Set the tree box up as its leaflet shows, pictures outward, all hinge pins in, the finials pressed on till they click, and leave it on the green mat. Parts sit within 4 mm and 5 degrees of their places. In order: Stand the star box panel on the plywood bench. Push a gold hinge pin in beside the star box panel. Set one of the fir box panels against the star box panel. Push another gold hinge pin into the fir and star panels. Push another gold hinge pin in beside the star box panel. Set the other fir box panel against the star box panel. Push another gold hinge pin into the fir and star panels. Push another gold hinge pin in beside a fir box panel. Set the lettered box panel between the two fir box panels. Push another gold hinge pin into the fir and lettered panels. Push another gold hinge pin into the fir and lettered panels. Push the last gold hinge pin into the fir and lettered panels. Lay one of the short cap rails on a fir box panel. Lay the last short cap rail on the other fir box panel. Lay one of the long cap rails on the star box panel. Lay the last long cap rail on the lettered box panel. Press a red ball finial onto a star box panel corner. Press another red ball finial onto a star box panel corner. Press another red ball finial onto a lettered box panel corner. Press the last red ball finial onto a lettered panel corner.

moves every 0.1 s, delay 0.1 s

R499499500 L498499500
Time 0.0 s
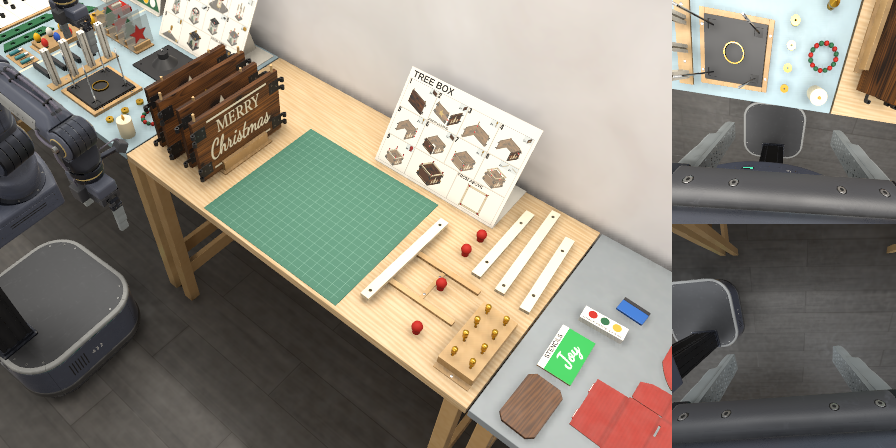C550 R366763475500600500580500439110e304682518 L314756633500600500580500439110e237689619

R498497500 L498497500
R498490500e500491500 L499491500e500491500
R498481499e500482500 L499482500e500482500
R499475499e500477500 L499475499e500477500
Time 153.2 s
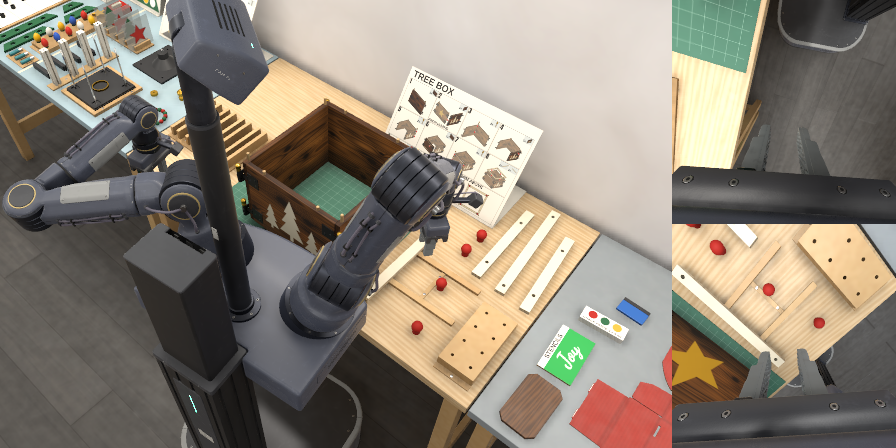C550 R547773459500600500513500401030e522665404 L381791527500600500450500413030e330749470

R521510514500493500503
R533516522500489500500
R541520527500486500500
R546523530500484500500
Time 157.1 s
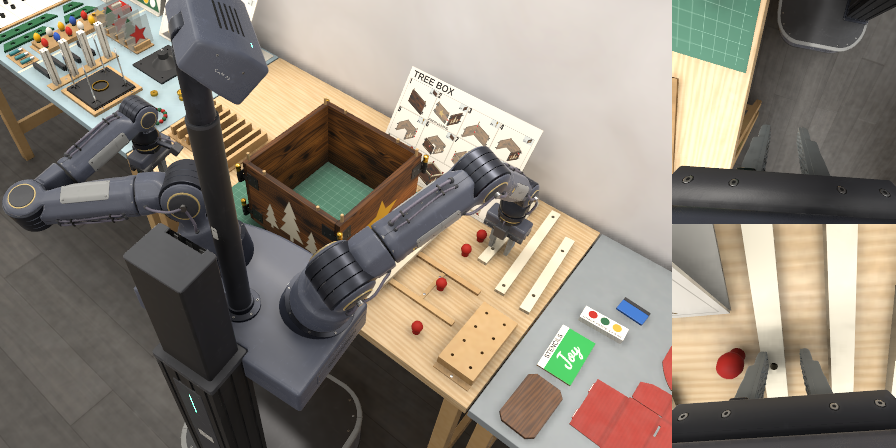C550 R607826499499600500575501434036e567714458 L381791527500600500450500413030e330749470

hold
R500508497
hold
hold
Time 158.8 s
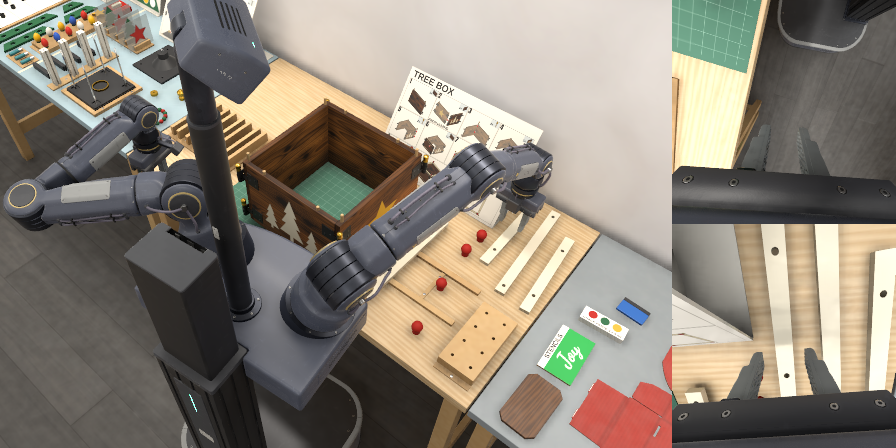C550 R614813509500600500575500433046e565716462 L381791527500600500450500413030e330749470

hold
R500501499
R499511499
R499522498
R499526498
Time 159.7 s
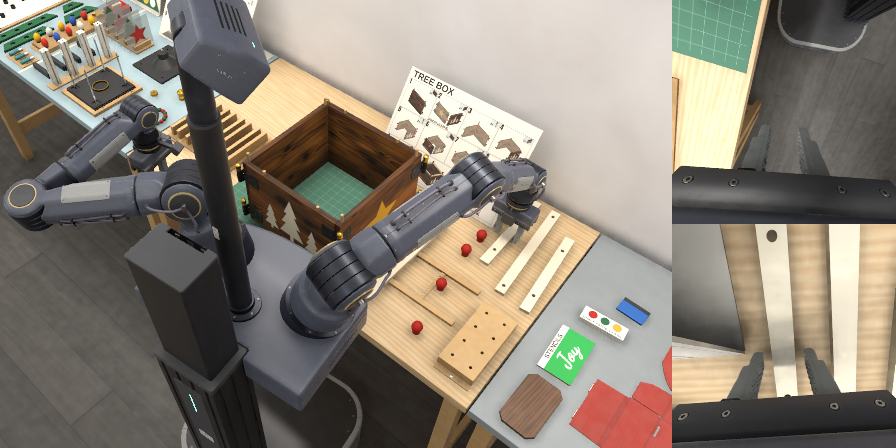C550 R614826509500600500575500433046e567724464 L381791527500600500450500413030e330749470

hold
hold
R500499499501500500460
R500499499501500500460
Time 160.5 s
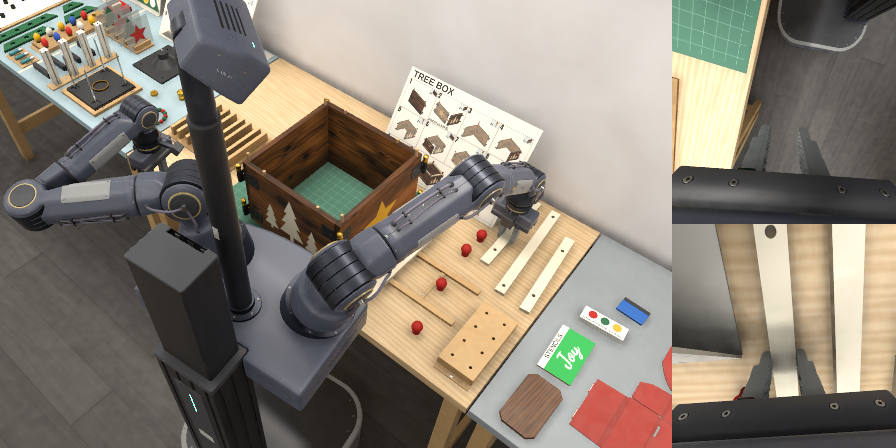C550 R614828509500600500575500433026e567725464 L381791527500600500450500413030e330749470

hold
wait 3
R500487499
R499473499
R496460496
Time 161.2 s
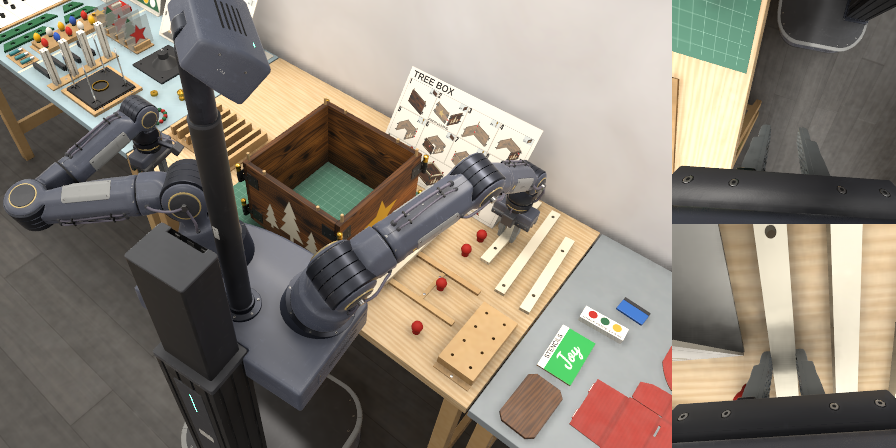C550 R614823509500600500575500433026e566721463 L382791527500600500450500413030e330749470

R491455492
R485449487
R481446483
R478443482
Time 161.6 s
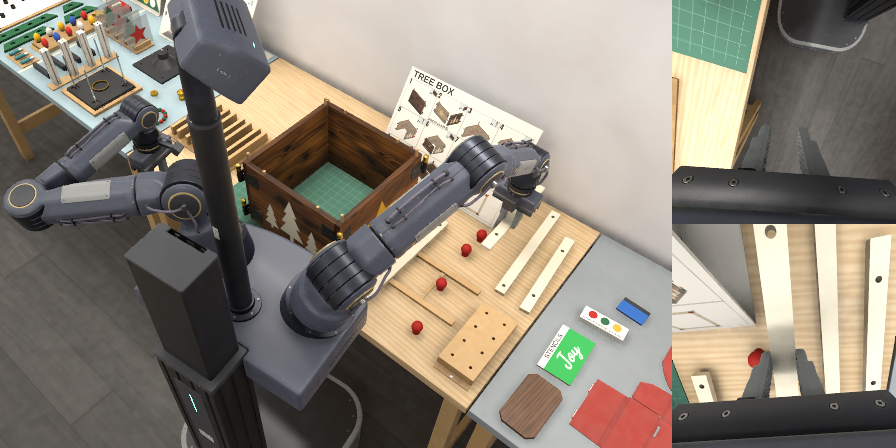C550 R609805506500600500574500433026e563708459 L381791527500600500450500413030e330749470

R478445482
R478443481
R478444481
R477444482
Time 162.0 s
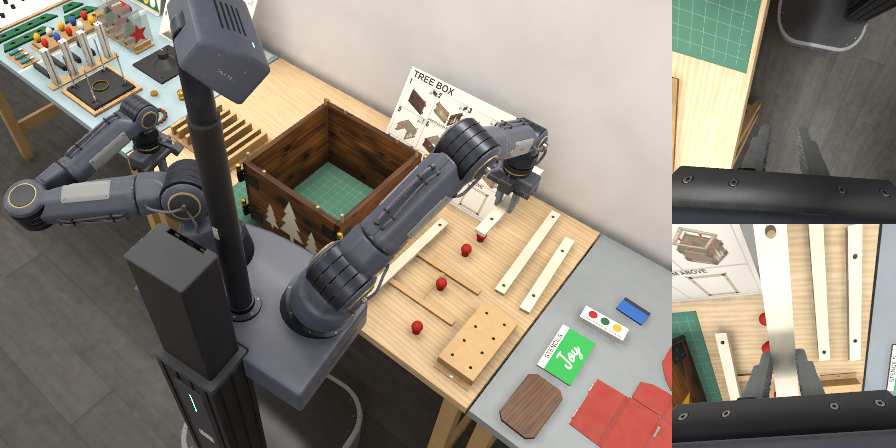C550 R599778497500600501574500433026e551684445 L381791527500600500450500413030e330749470

R475445482500499500500
R469449484500495500500
R460455488499491500500
R450469494499485500500
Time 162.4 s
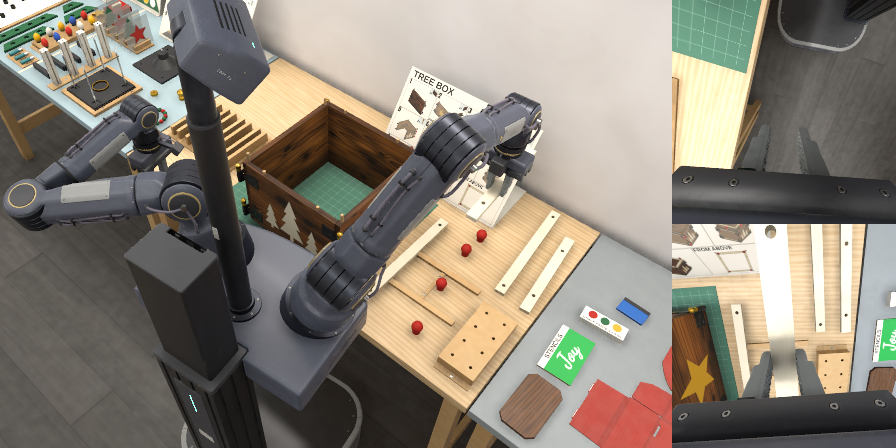C550 R588759492501600501577500437026e543675436 L381791527500600500450500413030e330749470

R443483499500480501500
R440495504500476501500
R440503507500475500500
R440506509500474500500
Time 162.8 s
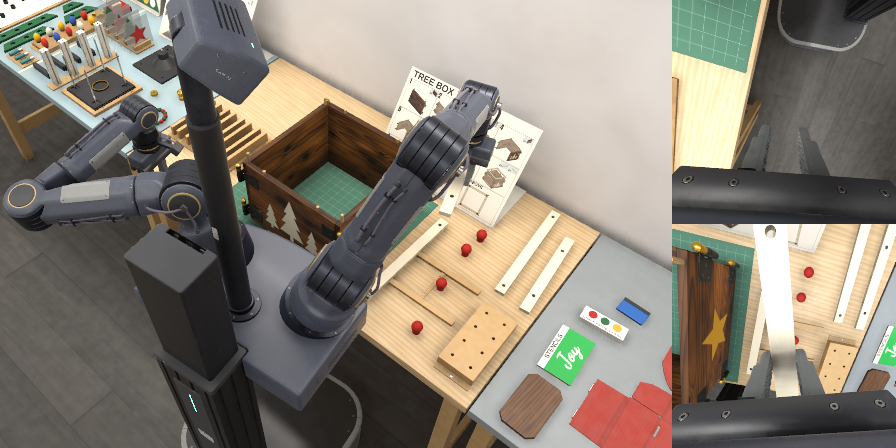C550 R560754493501600500595500467026e532667425 L381791527500600500450500413030e330749470

R440506509500474501500
R440507508500474501500
R438507508500474500500
R439507509500474500500
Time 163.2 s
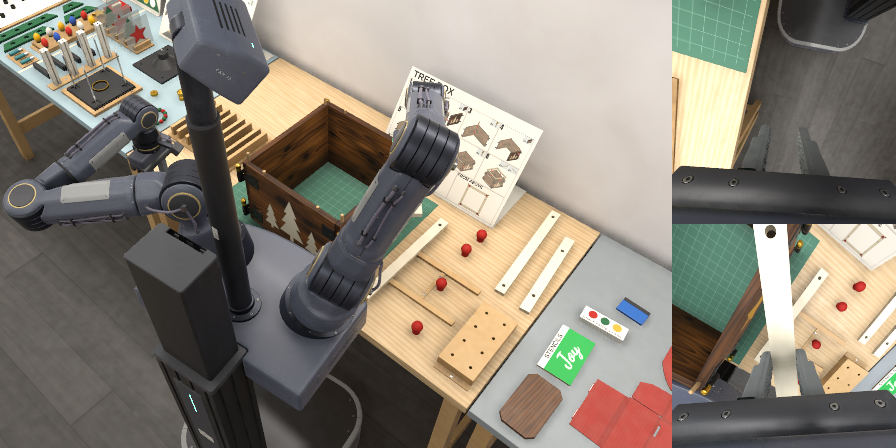C550 R535757497501600500600499505026e529666426 L381791527500600500450500413030e330749470

R439507509500474501500
R440507508500475501500
R440506508500474501500
R440506508500474500500
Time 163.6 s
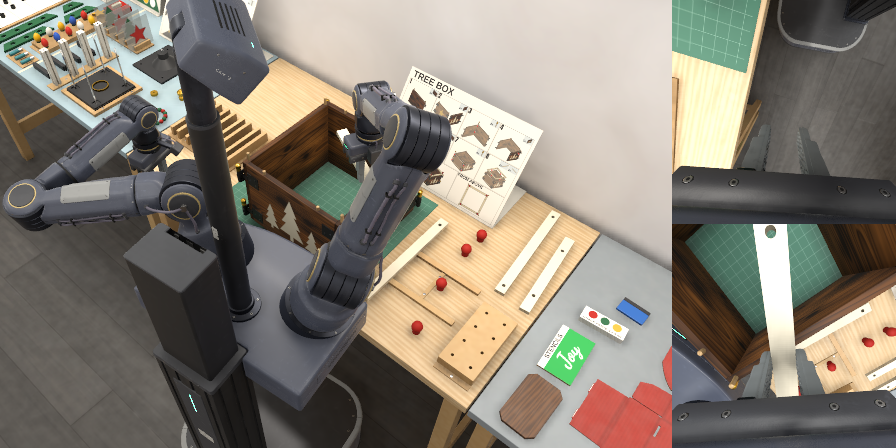C550 R509760501500600500591500542026e526666433 L381791527500600500450500413030e330749470

R439507508500474500500
R444507507500477501500e491506531
R453507506500480501500
R467509501500487501500
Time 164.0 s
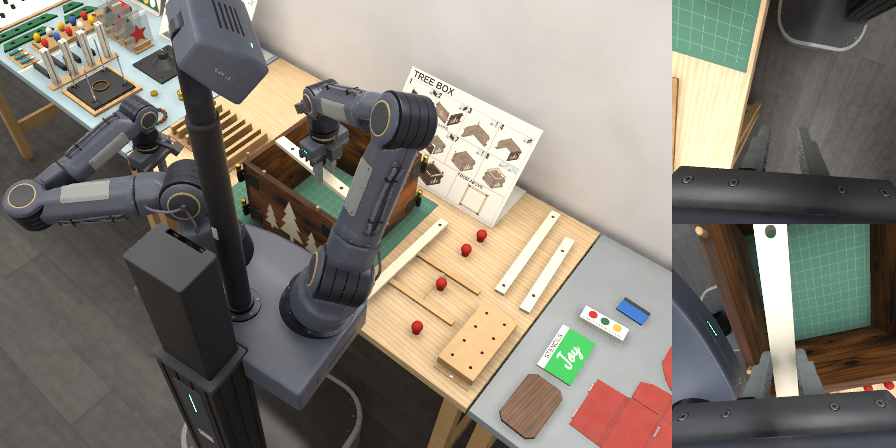C550 R485763505500600499570500571026e522668447 L381791527500600500450500413030e330749470

R481510496501494501500
R493507495501498501500
R498502497
hold
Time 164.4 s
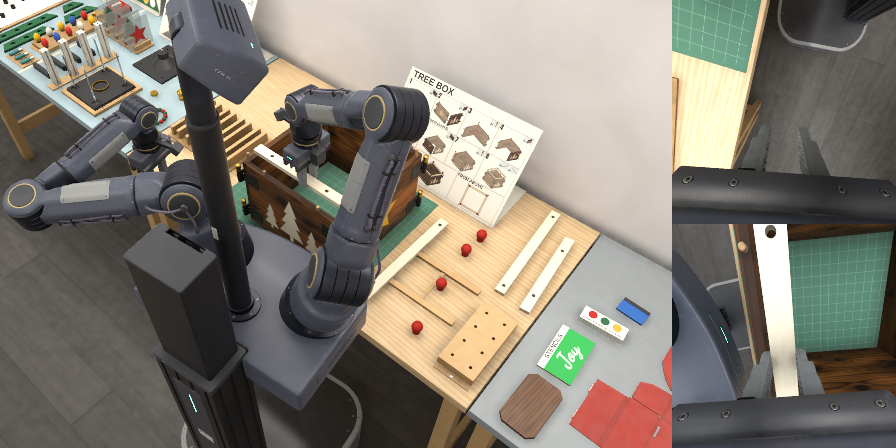C550 R479766504500600500566500575026e521669449 L381791527500600500450500413030e330749470

hold
hold
hold
R502500499
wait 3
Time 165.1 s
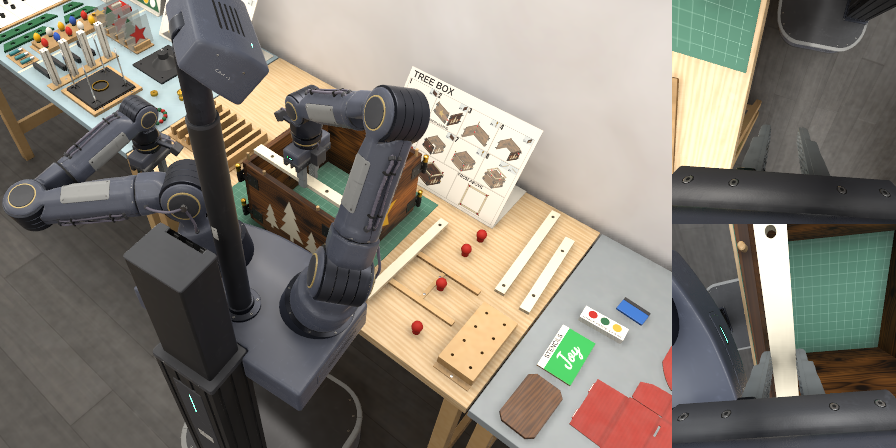C550 R480766504500600500566500575026e521669449 L381791527500600500450500413030e330749470

R494501491
R488503483
R488505483
R491506488
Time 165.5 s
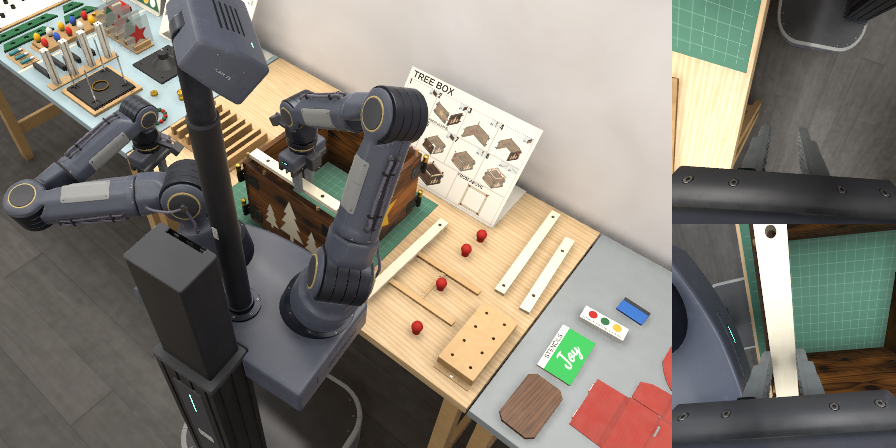C550 R476767500500600500566500575026e520668448 L381791527500600500450500413030e330749470

R496507494
R499507497
R501508499
R501509499
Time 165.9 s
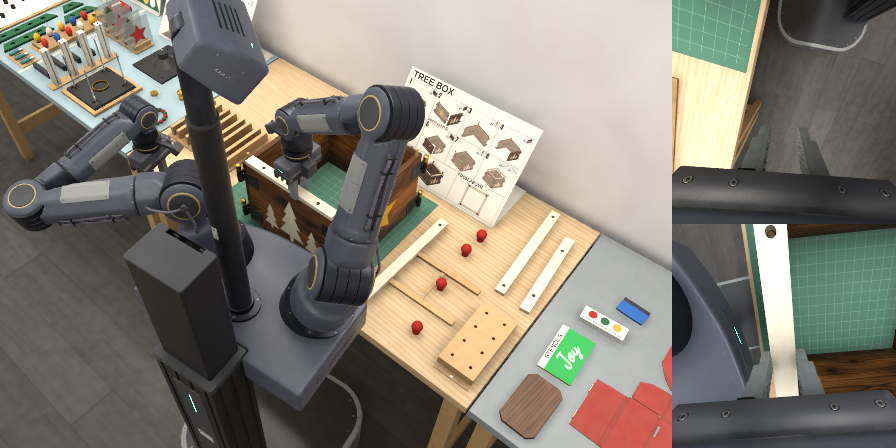C550 R474771498500600500566500575026e518668450 L381791527500600500450500413030e330749470

R501506499
hold
hold
R501500499500500500520
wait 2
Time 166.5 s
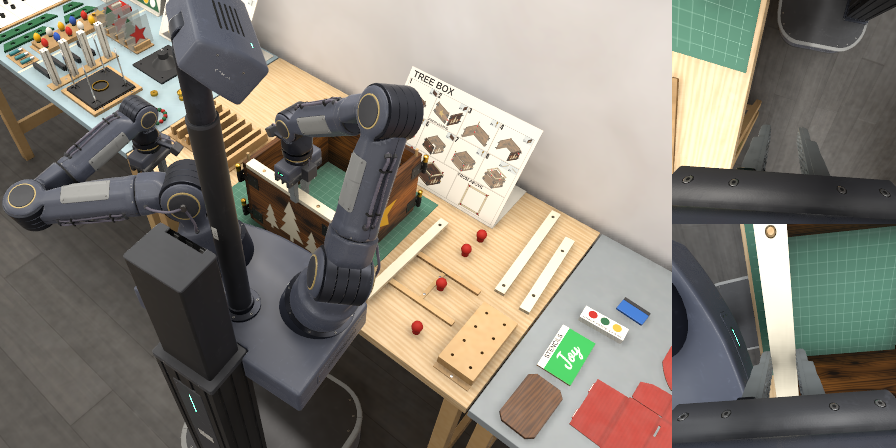C550 R474772498500600500566500575026e518669451 L381791527500600500450500413030e330749470

hold
hold
hold
R500497499
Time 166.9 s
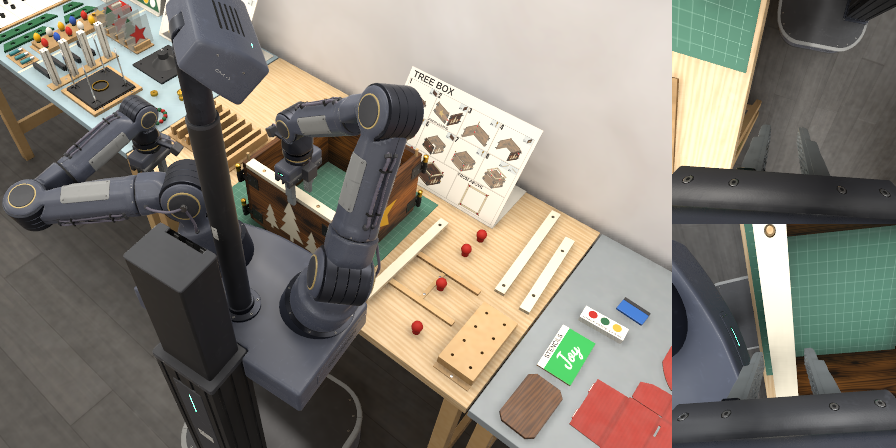C550 R475772498500600500566500575046e518669451 L381791527500600500450500413030e330749470

R500486499
R503475499500501500500
R517472497500505500500
R534478495500509500500
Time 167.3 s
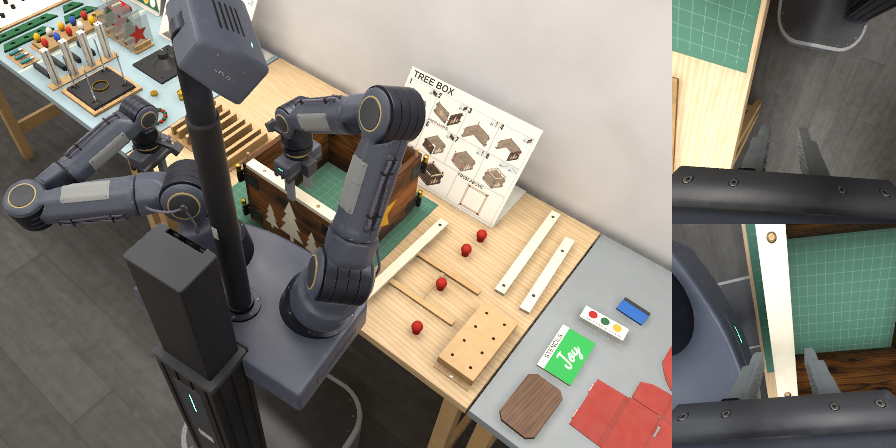C550 R475767498500600500567500575046e519668447 L381791527500600500450500413030e330749470

R549489492500512500500
R560497490500515500500
R563503490500516500500
R561507491500516499500
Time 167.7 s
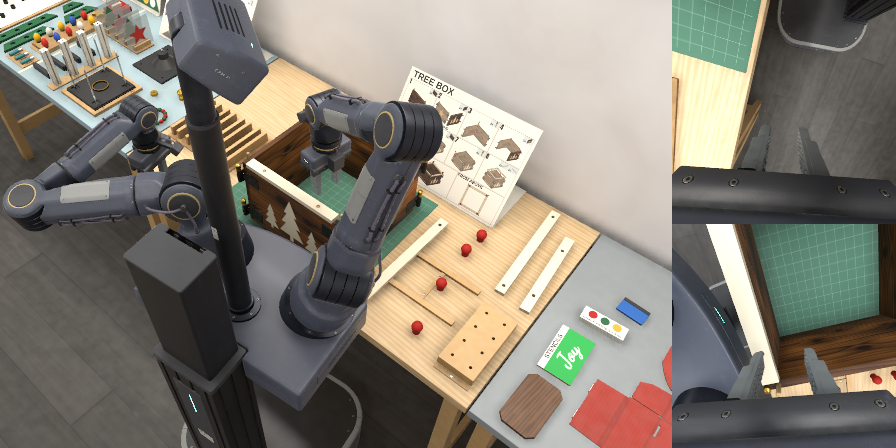C550 R497761494499600500580500560046e526666430 L381791527500600500450500413030e330749470

R561512490500517499500
R561515490500517500500
R561517491500516500500
R561519491500517499500
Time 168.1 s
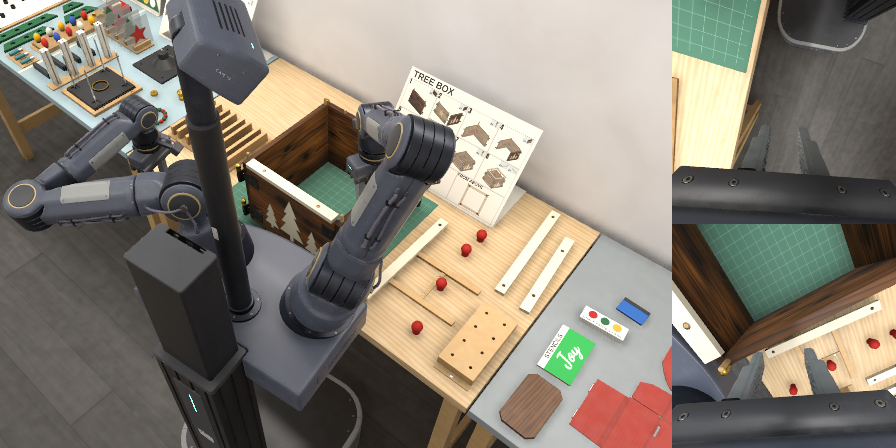C550 R519766491499600500591500541046e529666425 L381791527500600500450500413030e330749470

R561520490500517499500
R560520491500516499500
R559519491500516499500
R559519491500516500500
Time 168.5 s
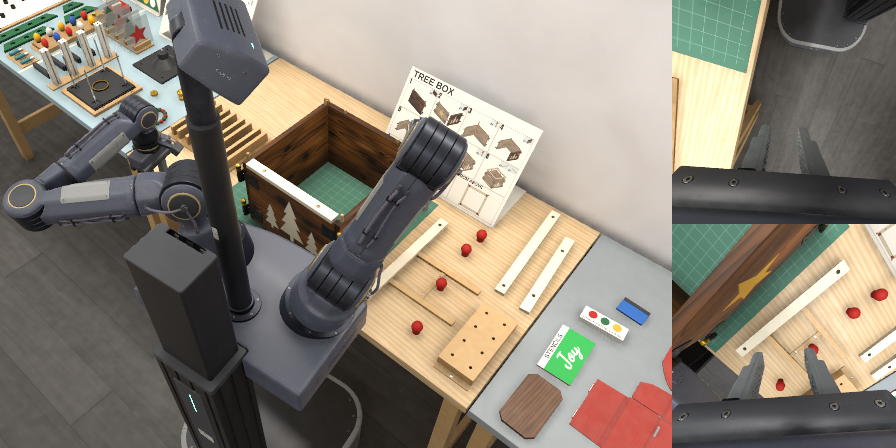C550 R545774487500600500598500518046e534668426 L381791527500600500450500413030e330749470

R559519491500516500500
R560520491500517499500
R559519491500516499500
R559518491500516499500
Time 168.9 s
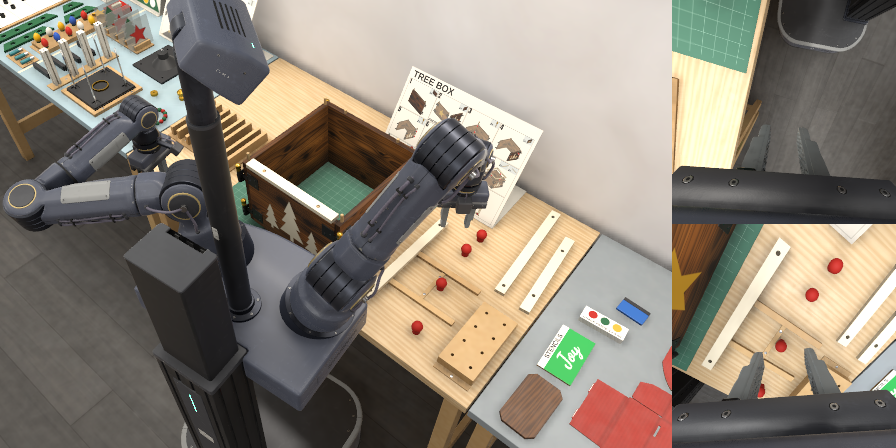C550 R574784482500600500600500490046e545676432 L381791527500600500450500413030e330749470

R559519491500517500500
R558519491501516500500
R560519490501516499500
R560519491500517499500
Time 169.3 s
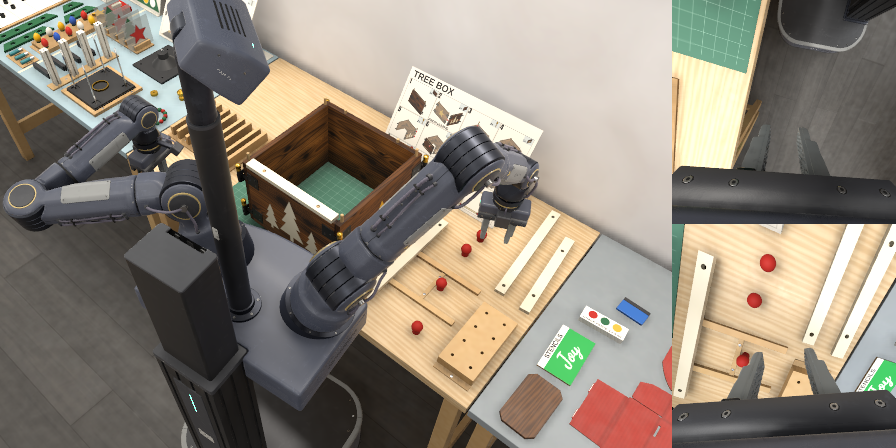C550 R596791479499600500595501470046e553683436 L381791527500600500450500413030e330749470

R558519492500516499500
R558521491500516499500
R548526492500513499500
R537532494500510500500
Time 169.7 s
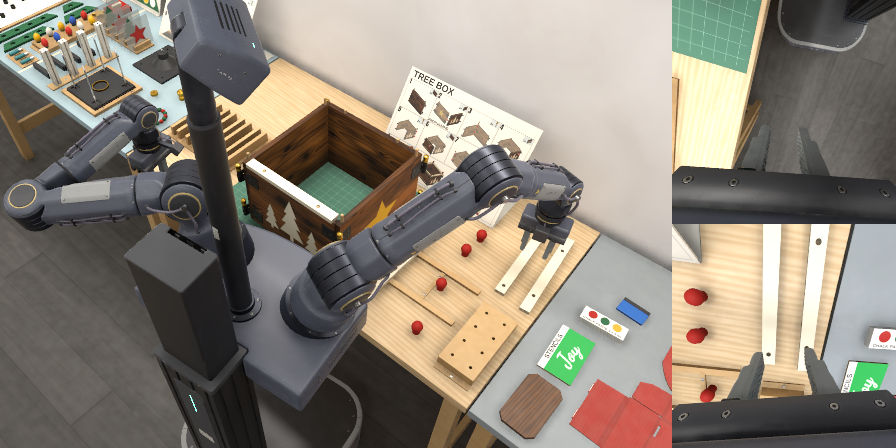C550 R624801474500600499584500446046e568703441 L382791527500600500450500413030e330749470

R521530497501506500500
R508523499501503499500
R500511501
hold
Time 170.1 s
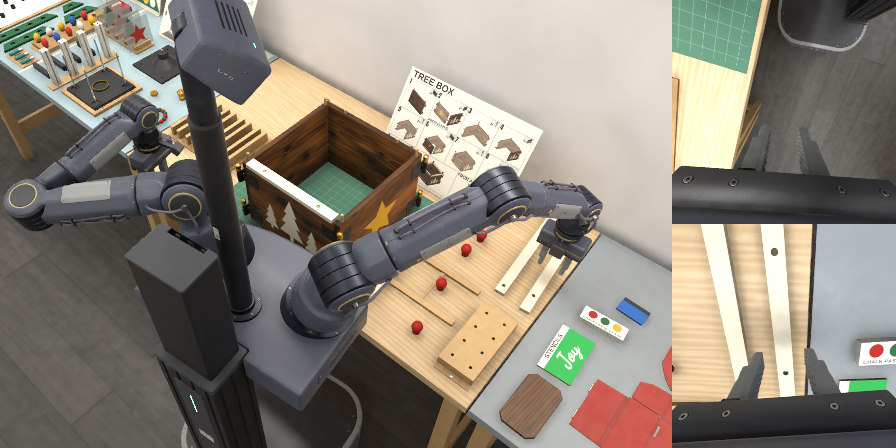C550 R632813473500600500579500439046e573713443 L382791527500600500450500413030e330749470

hold
R500499499
R500501499
R499511499
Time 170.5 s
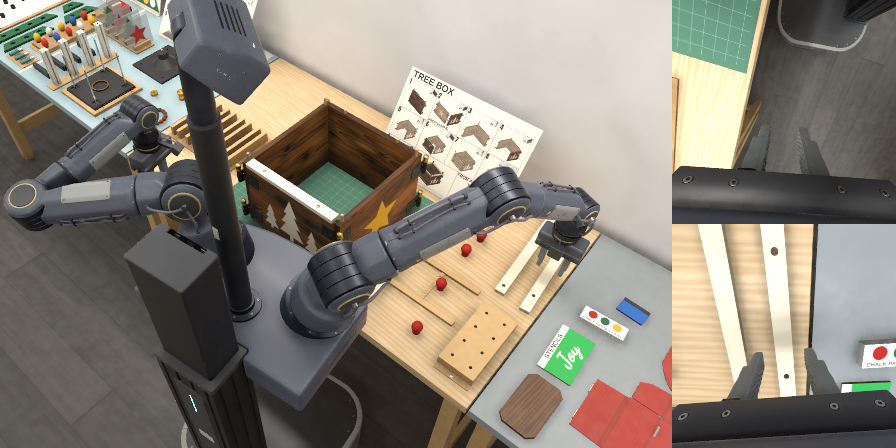C550 R632813473500600500579500439046e573713443 L382791527500600500450500413030e330749470

R498522499
R498525499
R499523499
R499520499
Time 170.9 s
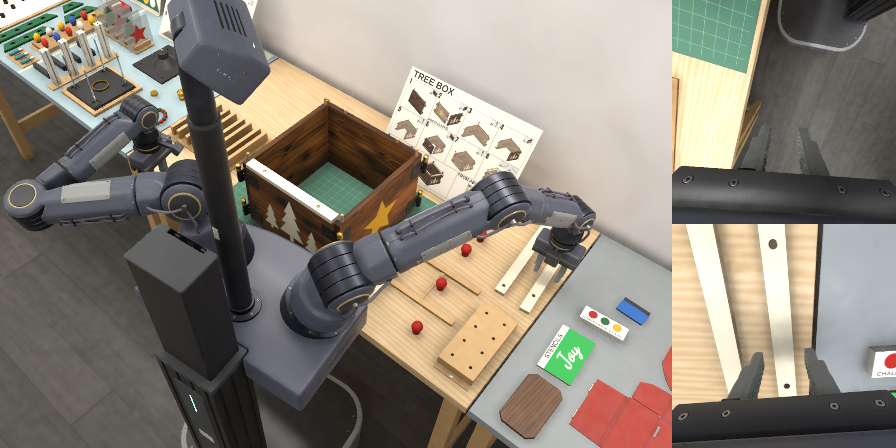C550 R631822473500600500579500439046e575719444 L382791527500600500450500413030e330749470

R500517500
R500509500
hold
hold
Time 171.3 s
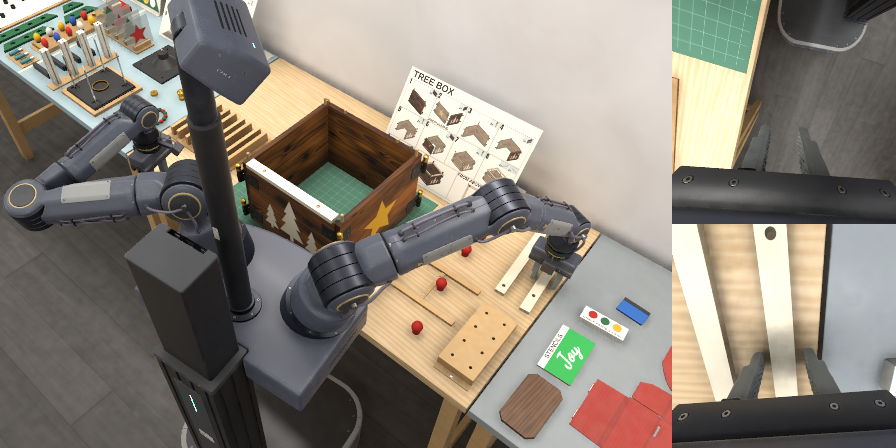C550 R631828473500600500579500439046e575722444 L382791527500600500450500413030e330749470

R500499499500500500460
R500499499500500500460
R499499499500500500460
hold
hold
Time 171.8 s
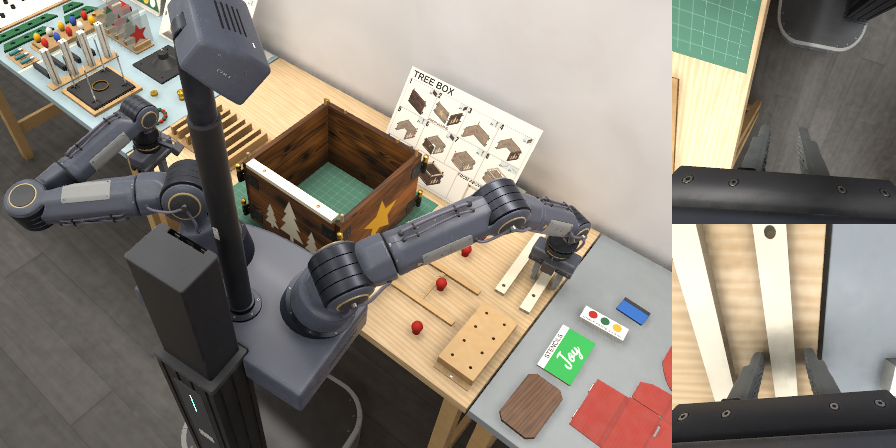C550 R631828473500600500579500439042e575722444 L382791527500600500450500413030e330749470

R500499499500500500465
hold
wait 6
R499499500
R498499500
